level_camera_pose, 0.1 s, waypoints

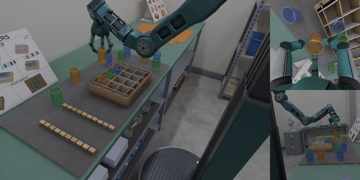R -157 400 867, -2 100 7, 5 7 -100, 44, tips 0 -31 152, 27 16 152, -25 14 152. Base. Camera 569, 3 61 79, 100 -5 0
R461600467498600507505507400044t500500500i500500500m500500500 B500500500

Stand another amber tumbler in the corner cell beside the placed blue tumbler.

R479599466502600507481507402029t500512496i486492494m513492495
